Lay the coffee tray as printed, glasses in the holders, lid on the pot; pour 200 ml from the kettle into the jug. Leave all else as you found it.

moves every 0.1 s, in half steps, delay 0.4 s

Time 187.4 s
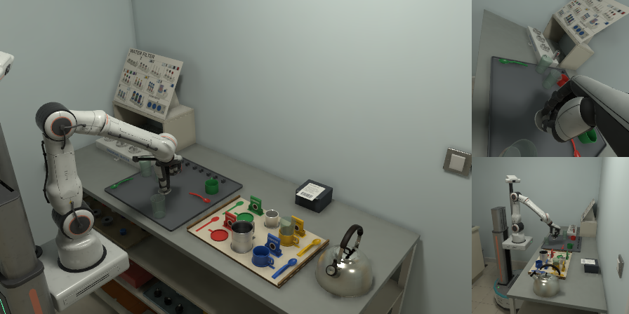C529 R429754651499600502491498600002t521550676i534577678m508569677r485560580l469559572e364640568

R624490452499516497500
R627492451499516497500
R626492453498514499500
R623490454499514497500
R621490455499516497500
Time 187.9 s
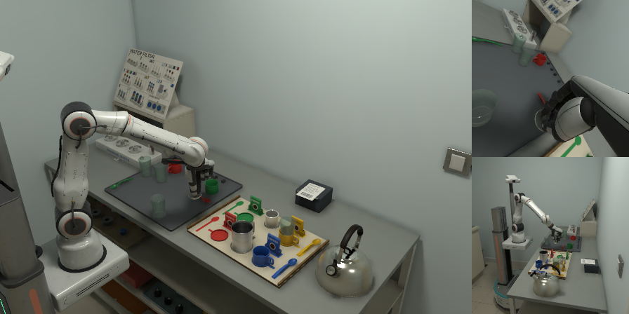C529 R462752638499600500506500600002t521550676i534577678m508569677r485560580l469559572e381644572

R615490456499516497500
R610492458499514497500
R613492457499514497500
R618494456500514496500i496487495m500497498r500501499
R610496458500514496500
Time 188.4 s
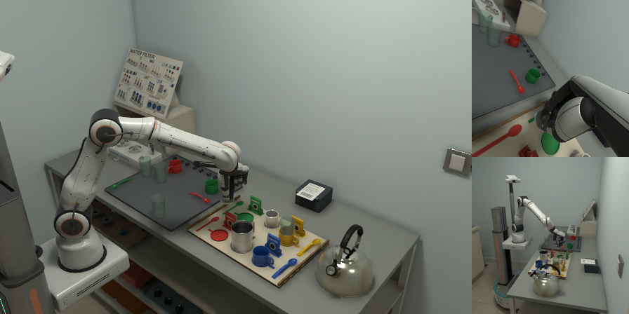C529 R496749625498600500520500598002t521550676i534577678m508569677r485560580l469559572e402652572

R595500464499512497500
R568504474499510497500
R540510485
R516504495
hold
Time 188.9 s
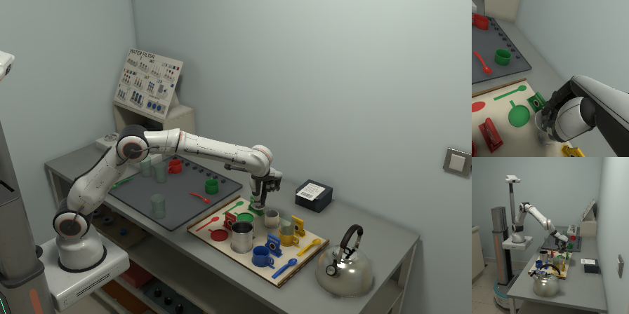C529 R526748613499600500532500595002t521550676i534577678m508569676r486561579l469559572e421667570

hold
hold
R498498499t502517495m500498500
hold
hold
